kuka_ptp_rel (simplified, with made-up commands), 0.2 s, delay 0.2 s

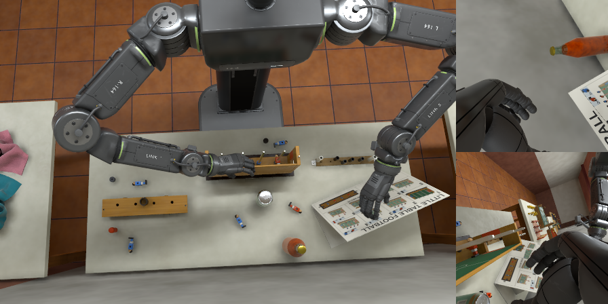R joints 93 48 -133 123 -9 5 41, 366 -50 911, 33 37 -87, -37 90 24, 42, tips 13 12 105, 18 67 106, 3 67 105, -10 67 102, -23 68 92. L joints 81 84 -105 126 14 -30 11, 502 319 987, 66 38 -65, -50 86 0, 50, tips 12 -8 104, 18 -71 106, 4 -70 105, -10 -71 102, -23 -73 92. Torso joints 772. Base. Camera 527 -97 1946, -21 1 -98, 6 100 0

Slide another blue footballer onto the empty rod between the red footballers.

R: PTP_REL {A1 -5.52, A2 -4.43, A3 1.48, A4 -10.74, A5 -0.23, A6 4.12, A7 -1.67}
R: GRIP(42.3)
L: PTP_REL {A1 0.00, A2 0.04, A3 0.00, A4 0.07, A5 -0.04, A6 -0.03, A7 0.02}
